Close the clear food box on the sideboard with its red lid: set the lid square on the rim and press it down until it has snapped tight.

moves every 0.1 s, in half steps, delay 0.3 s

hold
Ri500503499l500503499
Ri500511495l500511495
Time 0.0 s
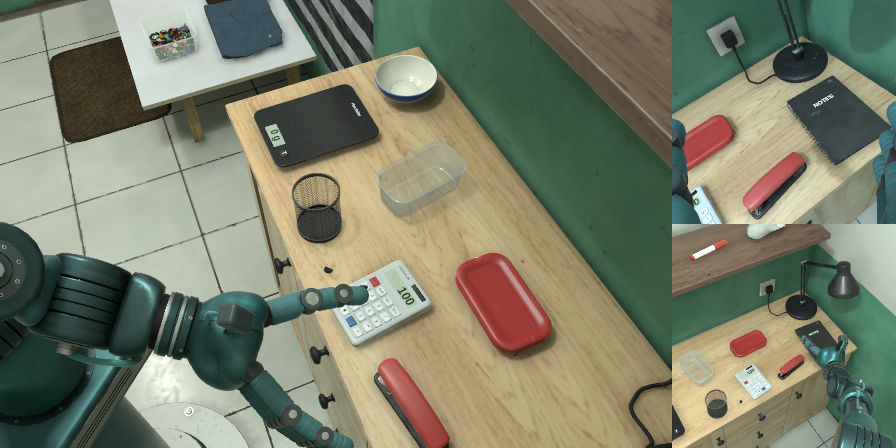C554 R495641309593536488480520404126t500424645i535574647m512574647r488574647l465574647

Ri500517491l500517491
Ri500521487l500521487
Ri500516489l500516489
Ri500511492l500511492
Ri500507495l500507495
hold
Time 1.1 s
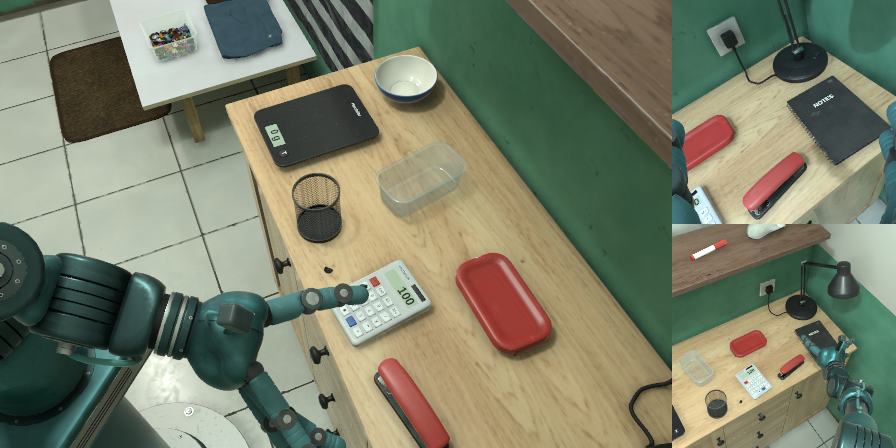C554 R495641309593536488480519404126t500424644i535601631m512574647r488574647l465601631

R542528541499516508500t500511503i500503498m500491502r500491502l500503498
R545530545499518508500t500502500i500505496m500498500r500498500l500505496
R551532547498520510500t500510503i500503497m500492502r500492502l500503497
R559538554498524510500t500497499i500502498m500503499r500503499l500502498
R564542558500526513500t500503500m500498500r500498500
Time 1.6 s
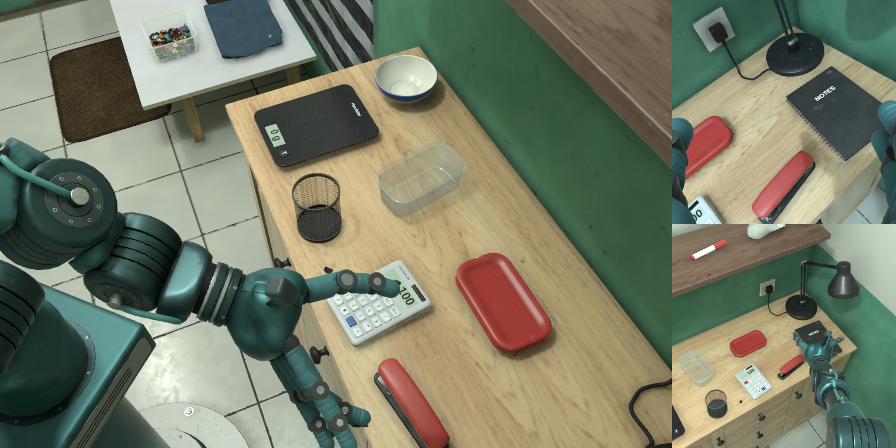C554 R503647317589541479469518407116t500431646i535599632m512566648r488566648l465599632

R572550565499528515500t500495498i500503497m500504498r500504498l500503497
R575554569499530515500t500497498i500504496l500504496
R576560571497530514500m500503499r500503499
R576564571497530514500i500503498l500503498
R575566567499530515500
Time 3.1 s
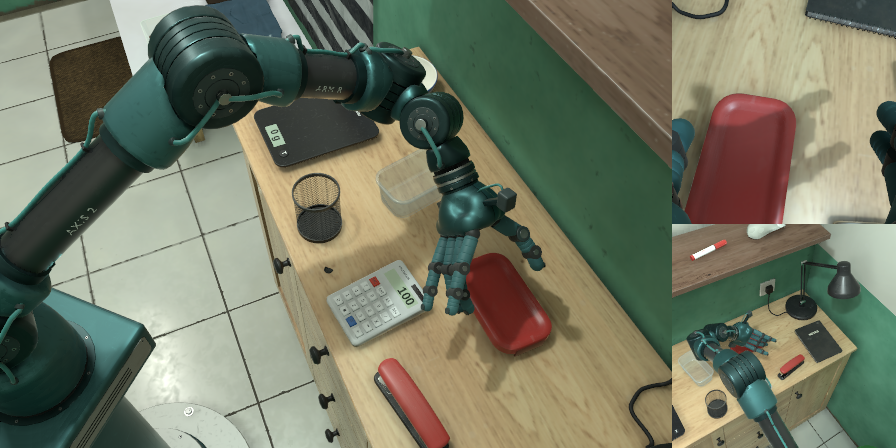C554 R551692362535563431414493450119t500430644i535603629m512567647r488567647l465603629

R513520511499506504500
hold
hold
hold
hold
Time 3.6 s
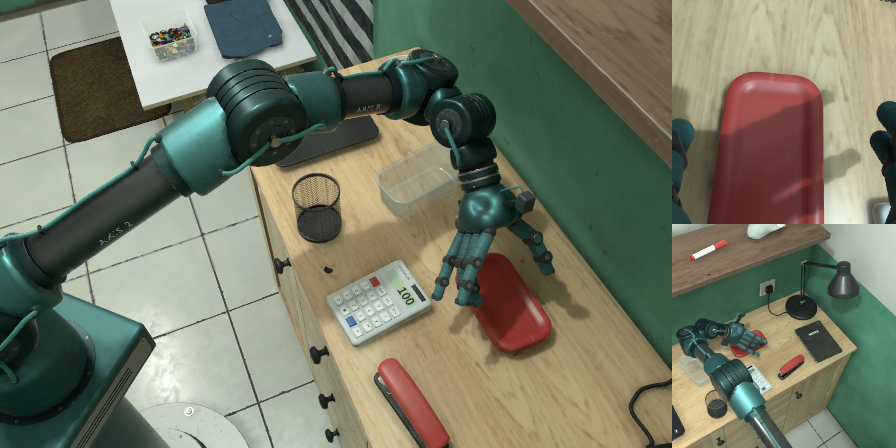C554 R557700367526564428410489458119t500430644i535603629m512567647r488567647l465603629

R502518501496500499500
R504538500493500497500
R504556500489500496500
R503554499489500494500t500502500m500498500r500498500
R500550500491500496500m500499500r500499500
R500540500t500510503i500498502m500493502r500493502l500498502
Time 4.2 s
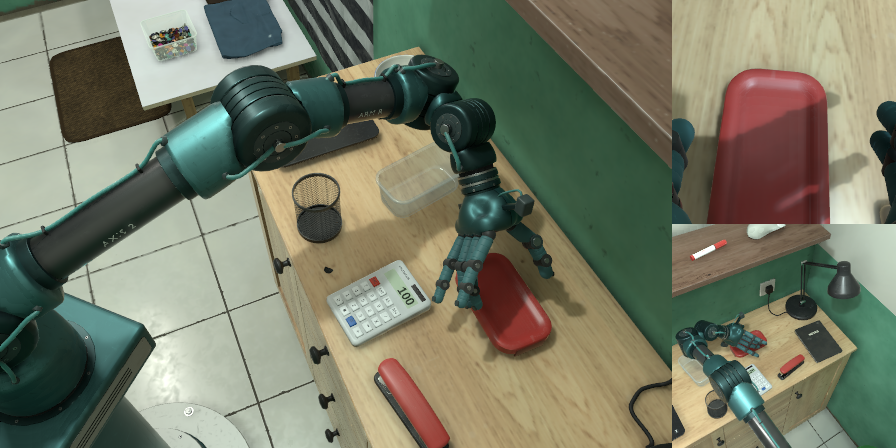C554 R557703367526562426410488458119t500430644i535603629m512567647r488567647l465603629

R502530501t500501500i500500501m500499500r500499500l500500501
R500518500t500502500m500499500r500499500
R500508500t500514502i500497502m500489501r500489501l500497502
Rt500498499i500500499m500500499r500500499l500500499
Rt500503500i500501499m500497500r500497500l500501499
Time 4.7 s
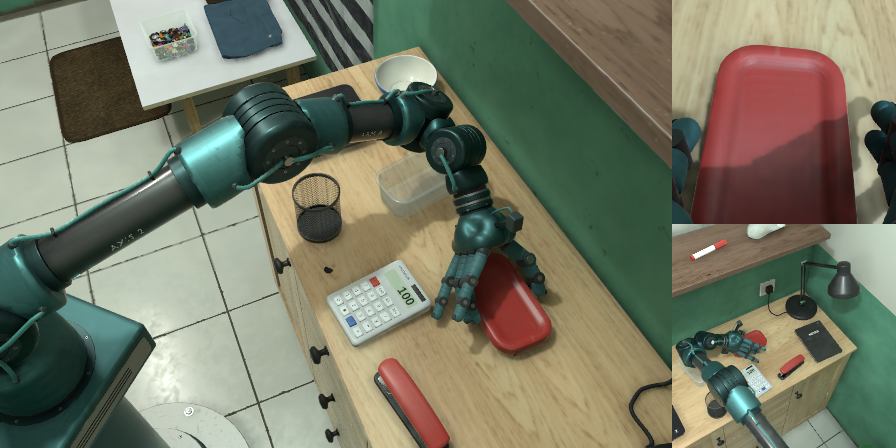C554 R557714366528557423410488459110t500435646i535602629m512563648r488563648l465602629

Rt500496498i500504496m500502499r500502499l500504496
Rt500501498m500497499r500497499
Rt500505499m500494500r500494500
Rm500496500r500496500
Rm500495500r500495500
Rt500503500m500496500r500496500
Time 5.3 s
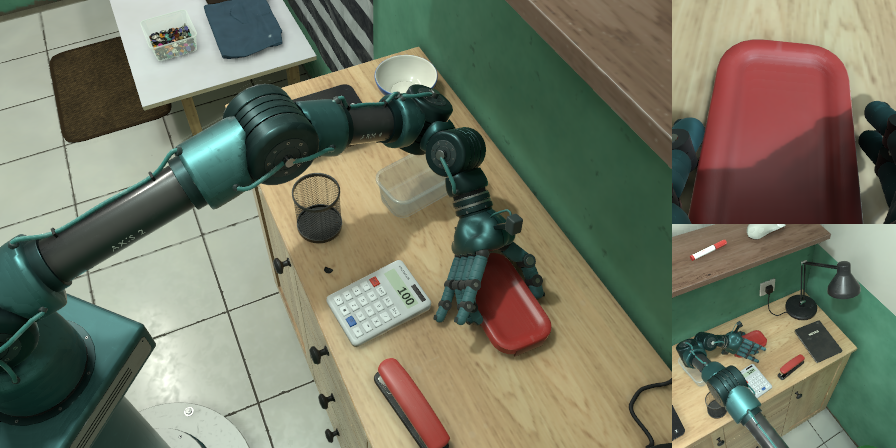C554 R557715366528557423410488459103t500437645i535598633m512559647r488559647l465598633

Rt500498500m500501500r500501500
Rt500512502i500503497m500492501r500491501l500503497
Rt500527500i500500499m500481500r500479500l500500499
Rt500537497i500497502m500472498r500470498l500497502
R500498500i500496503r500469498l500496503
R500486500t500531496i500496503m500486497r500466497l500496503
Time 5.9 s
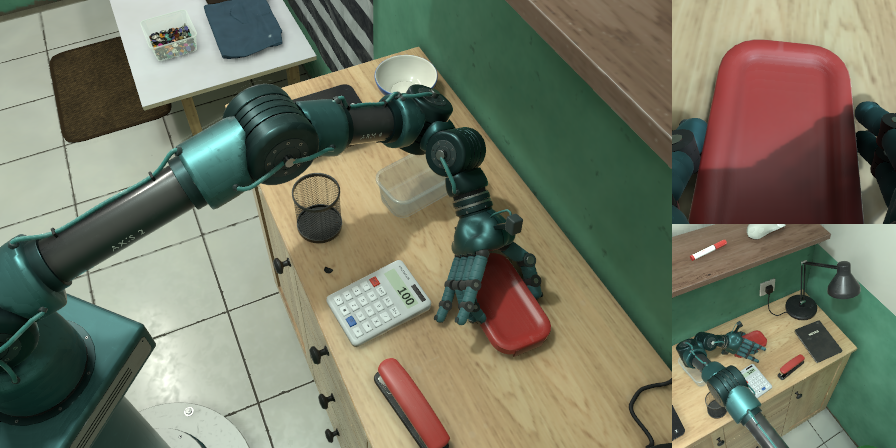C554 R557715366528557423410488459094t500441645i535598633m512553647r488554647l465598633

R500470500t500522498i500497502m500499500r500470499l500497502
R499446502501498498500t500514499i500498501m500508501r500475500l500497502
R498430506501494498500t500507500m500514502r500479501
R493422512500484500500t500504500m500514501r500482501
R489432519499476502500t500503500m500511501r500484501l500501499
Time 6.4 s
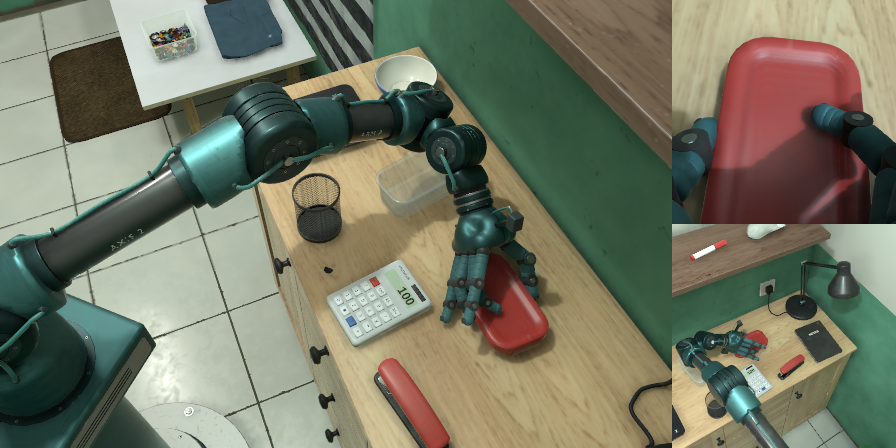C554 R557712366528557423410488459074t500450645i535589640m512525645r488559646l465590640

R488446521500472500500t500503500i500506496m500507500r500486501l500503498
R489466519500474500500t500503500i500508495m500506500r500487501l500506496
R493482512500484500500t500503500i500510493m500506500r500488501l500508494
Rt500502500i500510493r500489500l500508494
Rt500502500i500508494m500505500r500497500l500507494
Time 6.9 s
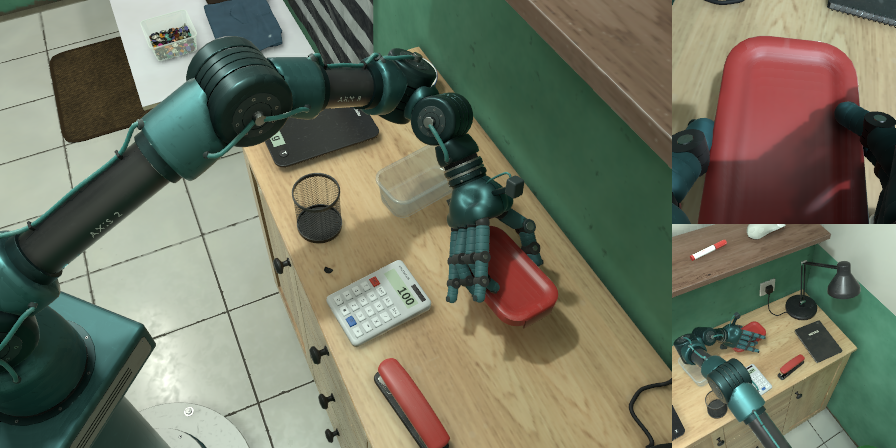C554 R556696370539557427416488446084t500446644i535584643m512540647r488557646l465586642

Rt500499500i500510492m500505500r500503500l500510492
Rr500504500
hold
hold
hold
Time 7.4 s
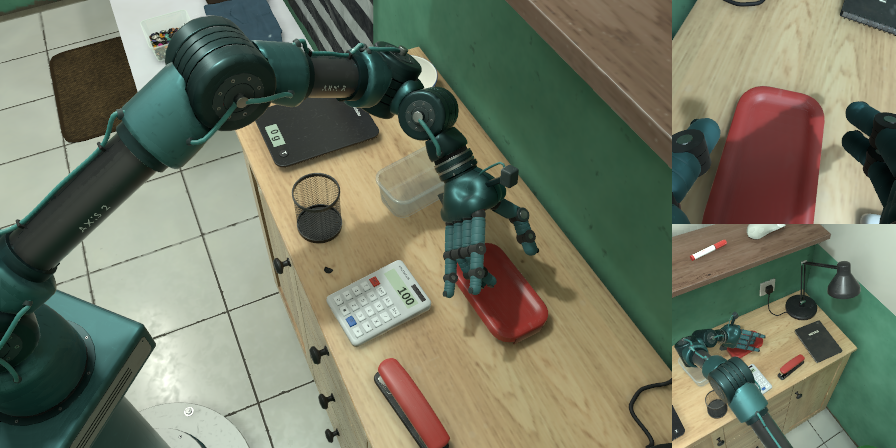C554 R555694371544557430420488441083t500448644i535594636m512548647r488548647l465592638

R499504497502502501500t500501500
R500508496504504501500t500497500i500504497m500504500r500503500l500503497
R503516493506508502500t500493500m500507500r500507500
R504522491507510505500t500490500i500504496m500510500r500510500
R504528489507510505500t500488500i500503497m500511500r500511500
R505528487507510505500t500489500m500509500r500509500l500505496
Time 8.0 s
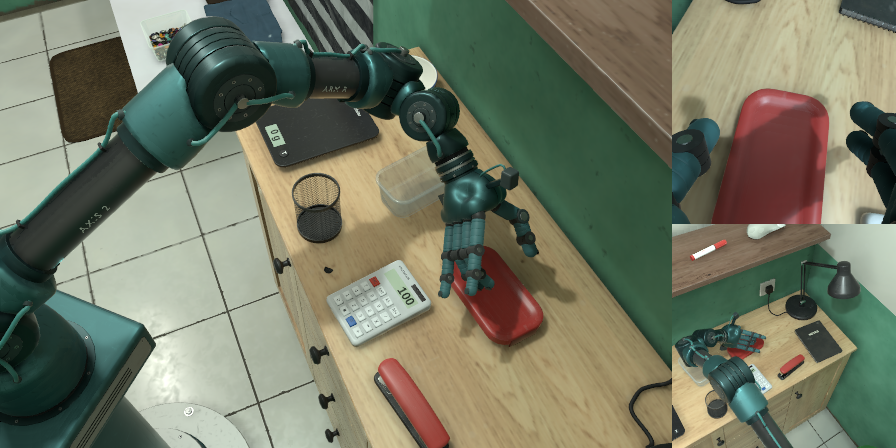C554 R555695371542558430420489442085t500447644i535598634m512551647r488551647l465596635

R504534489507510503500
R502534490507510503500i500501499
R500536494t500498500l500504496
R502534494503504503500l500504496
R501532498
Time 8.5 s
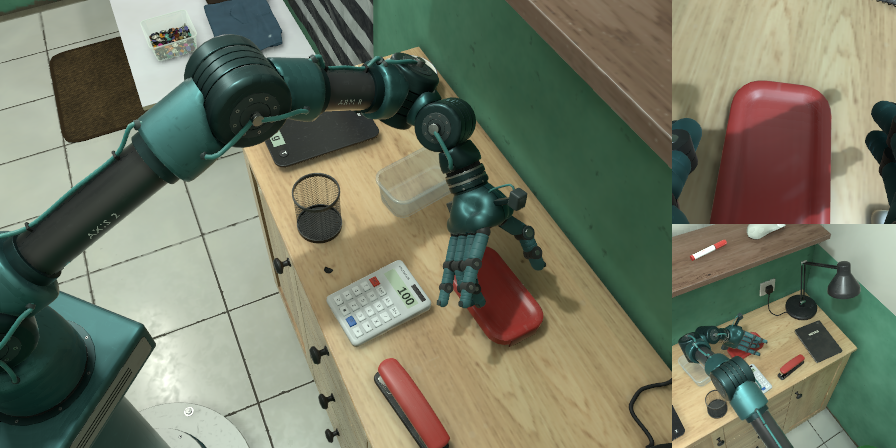C554 R556701368534563431415489448112t500434645i535602630m512565647r488565647l465597634

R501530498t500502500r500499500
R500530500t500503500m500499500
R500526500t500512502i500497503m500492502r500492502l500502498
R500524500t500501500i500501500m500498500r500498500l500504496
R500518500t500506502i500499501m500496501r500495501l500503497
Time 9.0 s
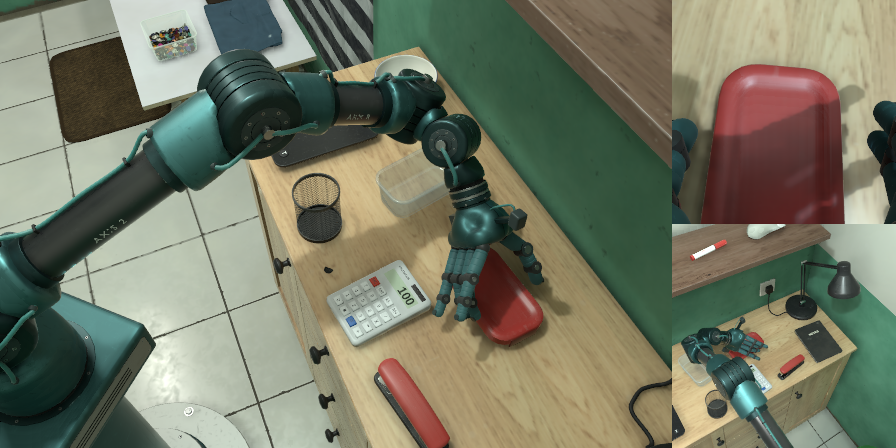C554 R556710367531566431414489451114t500433645i535602629m512565647r488565647l465599633

Rt500514502i500496503m500490501r500489501l500501499
R500504500t500498499i500500499m500502499r500502499l500505496
Rt500494498i500504496l500507494
R500500500t500493498i500506495m500504498r500505499l500505495
Rm500497499r500502499
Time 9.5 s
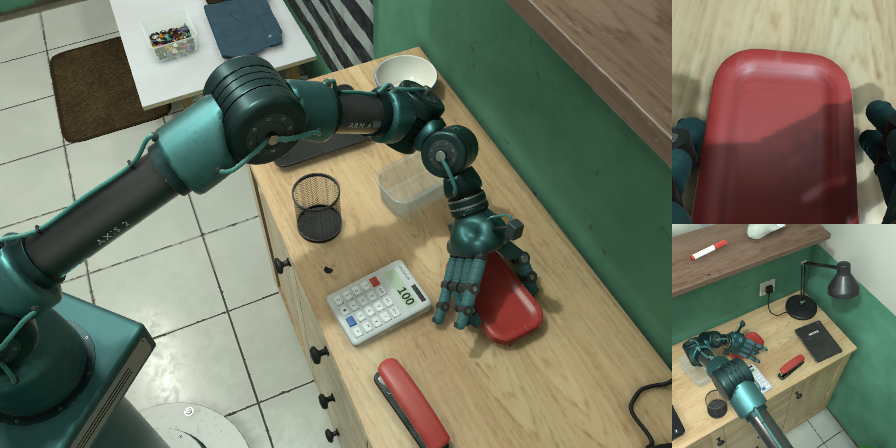C554 R556715367531566431414489451100t500440646i535599632m512559648r488558648l465597634

Rm500492499l500501499
Rt500504500m500501500
Rt500514501i500499501m500494501r500491501l500498502
Rt500501500i500500499m500498500r500498500l500500501
Rt500502500m500496500r500497500
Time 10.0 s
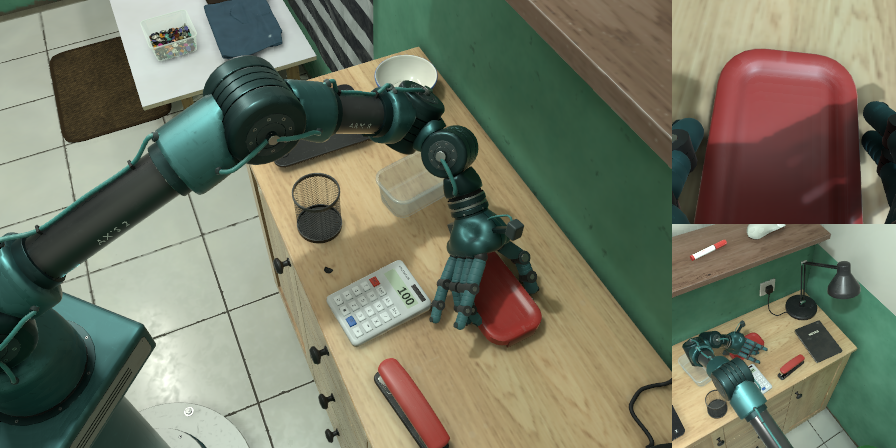C554 R556715367531566431414489451104t500437645i535602630m512557647r488561647l465602629

Rt500500499m500497499r500496499
Rt500502499m500497500r500496500
Rt500503499r500495500
Rt500506501i500503497m500495501r500494501
Rt500517501i500501499m500487500r500486501l500497502
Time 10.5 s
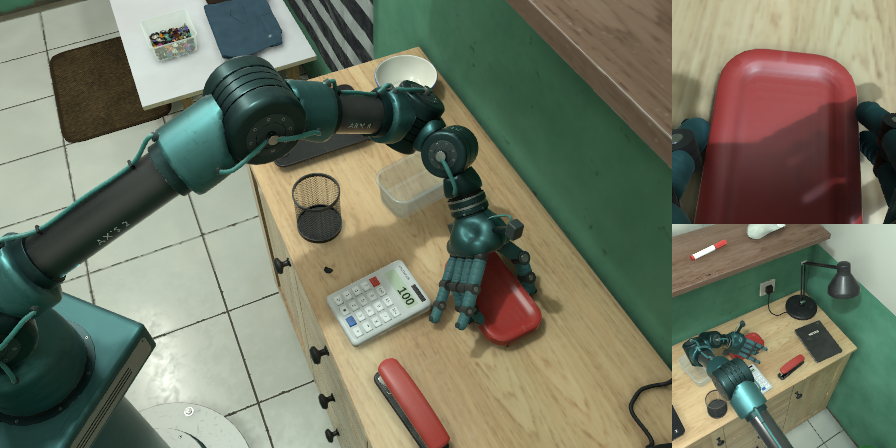C554 R556715367531566431414489451095t500442645i535599632m512553647r488556647l465602630

Rt500527500i500498502m500480499r500478500l500494505
Rt500527499i500496503r500477500l500492506
R500494500t500526498i500495504r500474499l500494504
R500480500t500517499i500495504m500496500r500479500l500496503
R500458500t500509499i500495504m500504500r500482500
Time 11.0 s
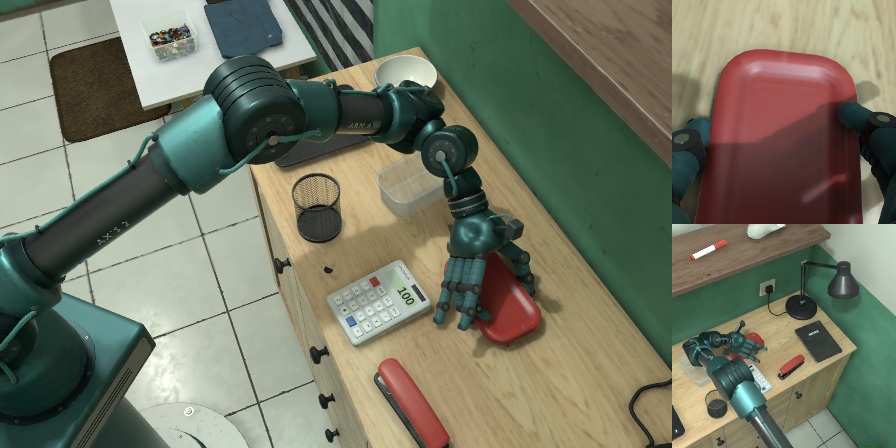C554 R556715367531566431414489451083t500446645i535596635m512540647r488555647l465595635

R499436504500496500500t500505500m500508501r500484501l500501499
R495426509500488500500t500503500m500509501r500486501
R492424516500480500500t500502500i500501500m500508500r500489501
R488440521500474500500t500502500i500502498m500506500r500490501l500499500
R490458522500472500500t500502500i500504497m500506500l500500499
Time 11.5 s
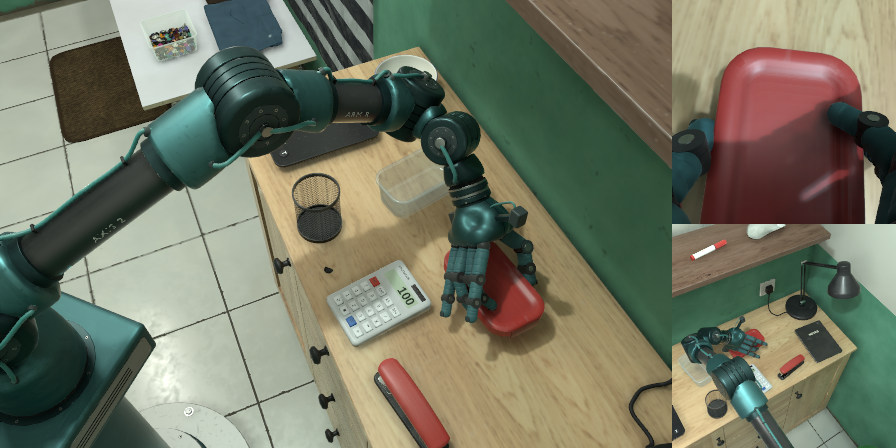C554 R556705367532566432415489449082t500447645i535589640m512537647r488557646l465588640

R490476515500480500500t500501500i500506496m500506500r500491501l500501499
R495490509500490500500i500508494l500504497
Ri500508494m500504500r500493501l500506497
Rt500502500i500507495r500495500l500506496
R501500498t500502500i500507495l500505496
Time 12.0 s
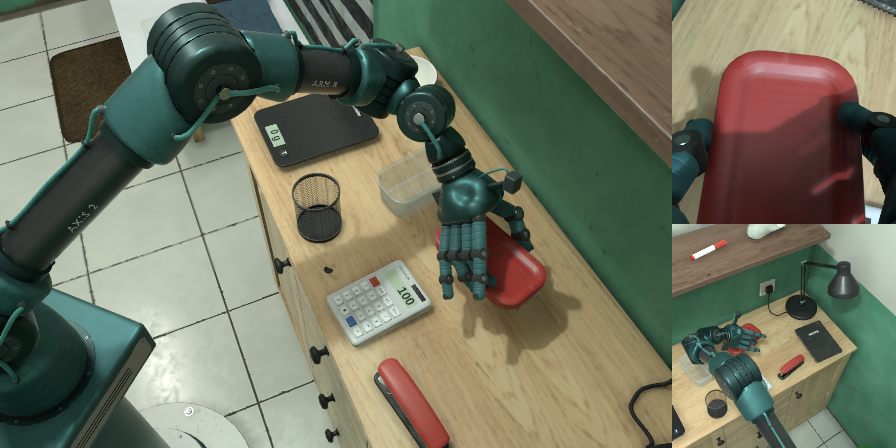C554 R554694372544565439426489434087t500445644i535591639m512543647r488557646l465588639

Rl500505496
Ri500503497m500501500
Rt500502501l500507494
R503500499i500503497
hold
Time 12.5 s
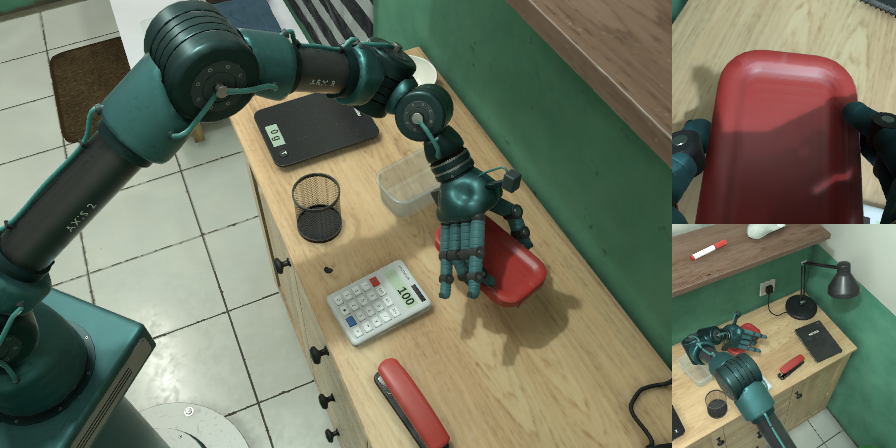C554 R554694372545565439426489433088t500444644i535598634m512545647r488556646l465595636

hold
Rm500499500
Rt500503500
R499498502500498500500t500504500i500503497m500498500r500495501l500503498
R496496509502490501500i500503498l500502498
R492492521502482501500
R489490530504472501500
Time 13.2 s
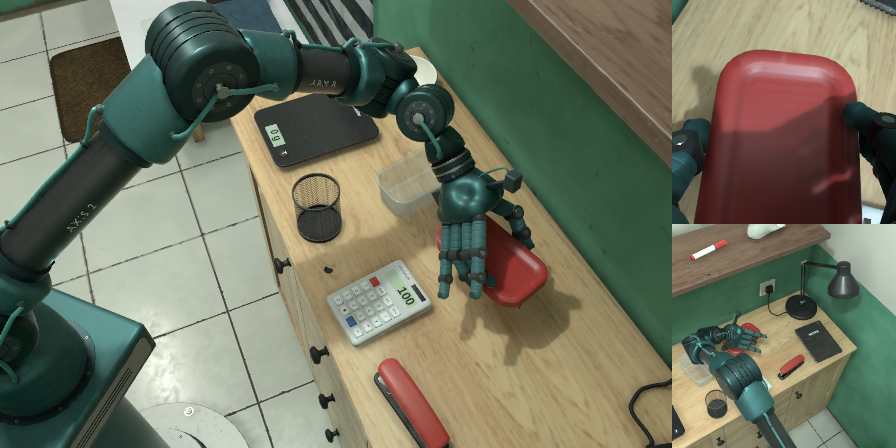C554 R554694372545565439426489433089t500444644i535596635m512545647r488556646l465597634

R486490537504464501500i500501499l500497502
R485488541506460502500t500503500l500497502
R483490545506460502500m500501500
R486492544506462502500t500502500i500499501r500495500l500500501
R486494542504462501500m500502500l500501499
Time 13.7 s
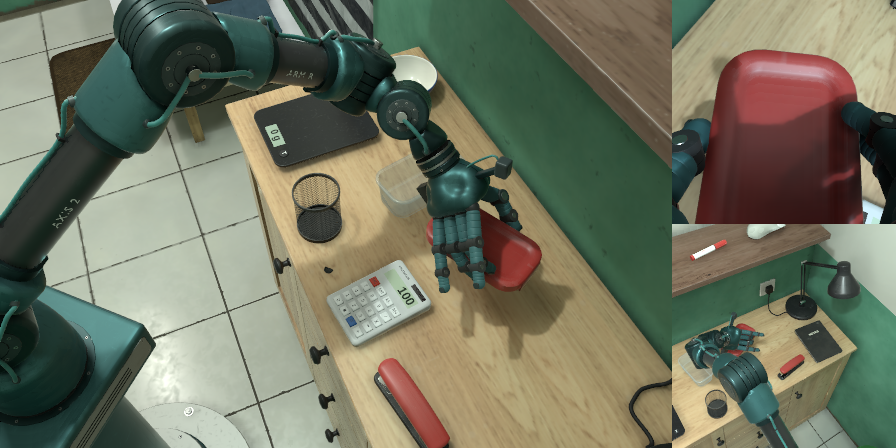C554 R552692379556567451442490419088t500444644i535598633m512545647r488556646l465597634

R485494539504462501500i500500499l500502499
R485494541506460502500i500502498
R486494542506460502500l500502499
R486496542506460502500l500502498
R486498544503460503500i500504496l500502498
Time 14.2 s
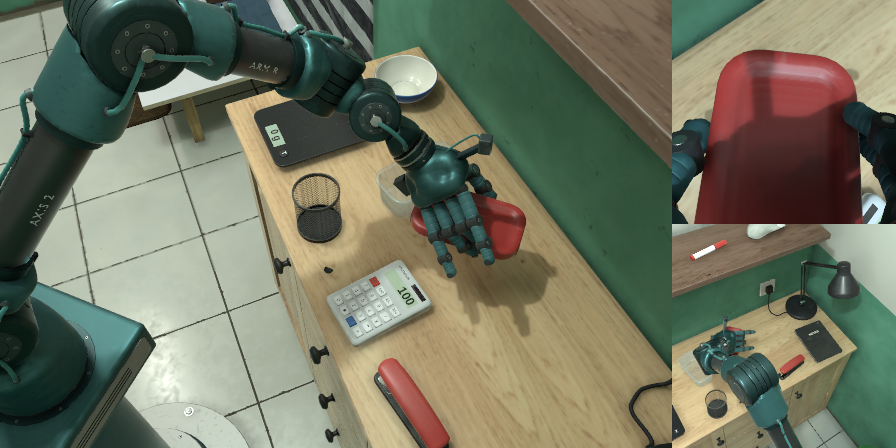C554 R548690390568569475472492404089t500444644i535597634m512546647r488556646l465598633

R486498542503462503500
R486502542506462502500m500499500
R486502542506460502500
R488502543506460502500
R489504541506460502500i500504497m500501500
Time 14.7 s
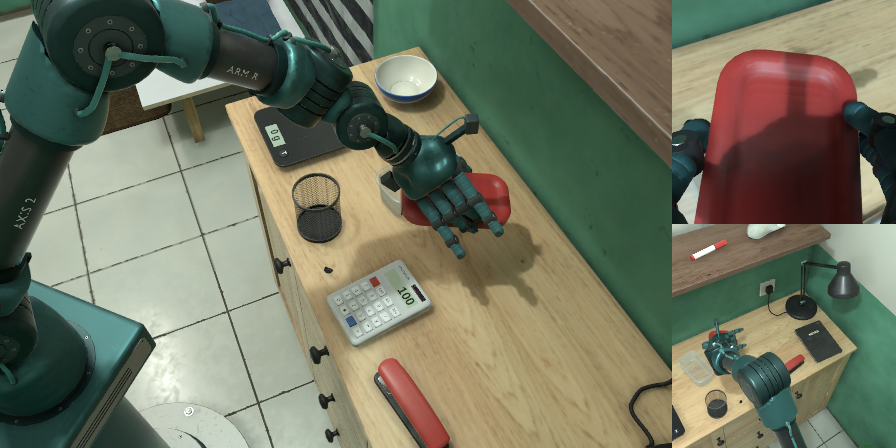C554 R545690401570571500506495400089t500444644i535596635m512546647r488556646l465598634

R487508540506460502500
R489510541504462501500
R490512537504464501500i500503498m500499500
R493514531504468501500
R493514523504474501500
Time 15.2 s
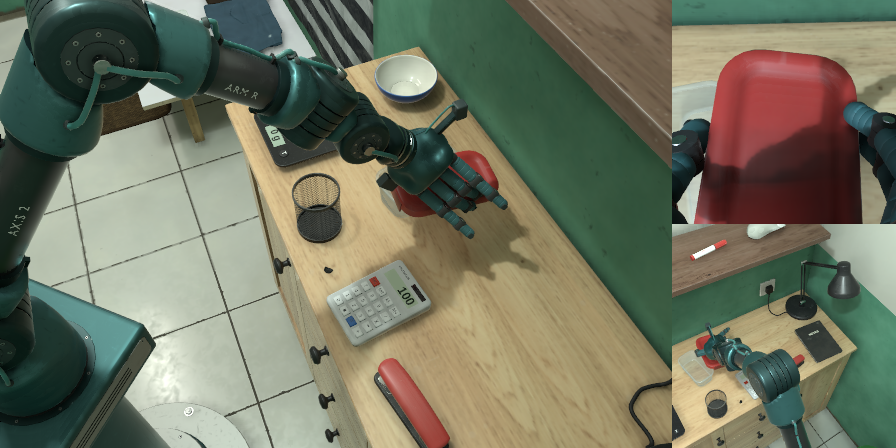C554 R541691412565571527539499408089t500444644i535599633m512546647r488556646l465597634

R496512516504480501500i500499500
R497508507i500498501m500501500
Ri500499501
hold
Rm500499500
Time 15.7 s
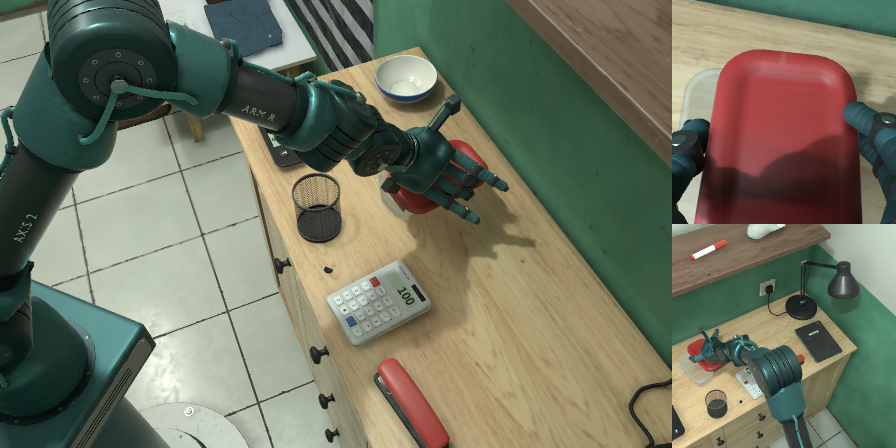C554 R539694419556571542559502419089t500444644i535599632m512546647r488556646l465597634

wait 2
Ri500499501l500502498
R499502502
Ri500500499
Ri500501499l500504497
Ri500501499
hold
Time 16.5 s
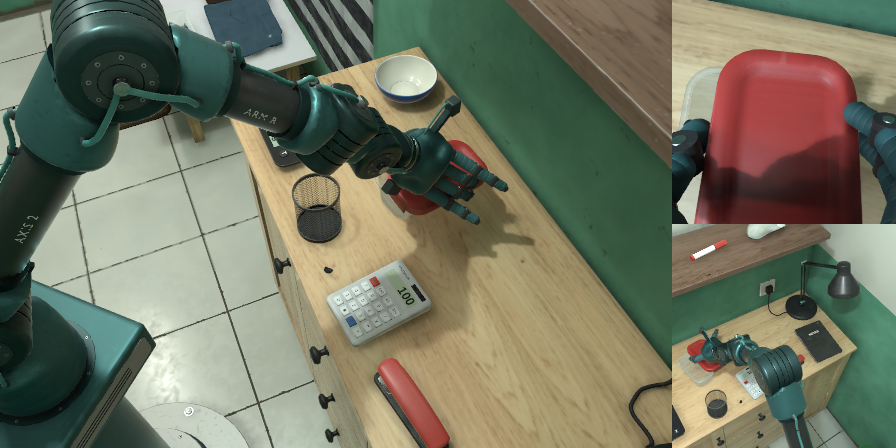C554 R539694419556571543559502419089t500444644i535599633m512546647r488556646l465596635

hold
R494500521499498502500
R489500541
R485502552500500504500
R487504546
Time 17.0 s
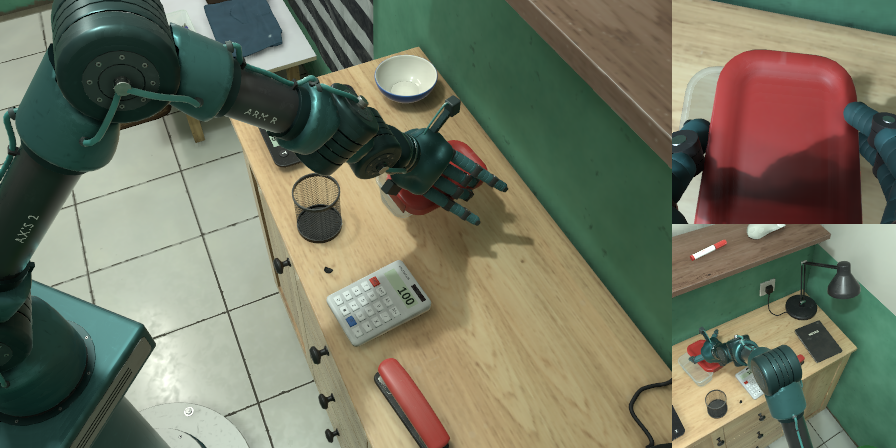C554 R539694419556571543559502419089t500444644i535599632m512546647r488556646l465599632

R491506535
R493508523499500502500
R496514509
R498520506m500501500
R499526502
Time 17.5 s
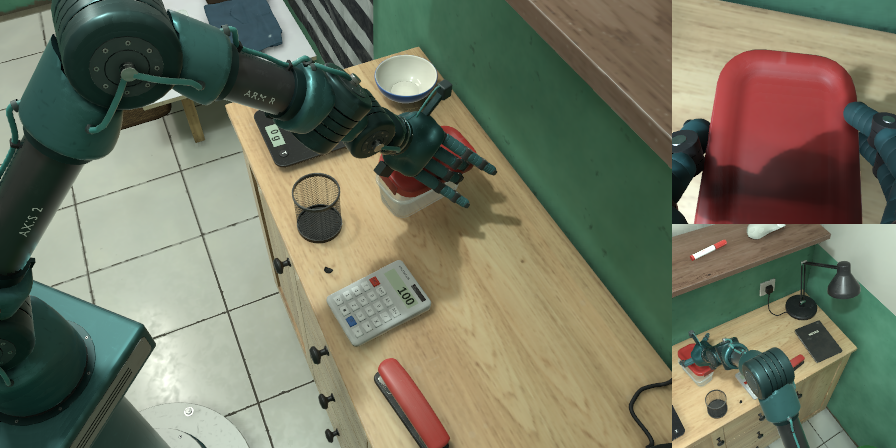C554 R536695429554572543559503420089t500444644i535599632m512546647r488556646l465599632

R500524500m500499500
R498516499
R496508500501500498500
R493508502498500493500
R490510503495500490500
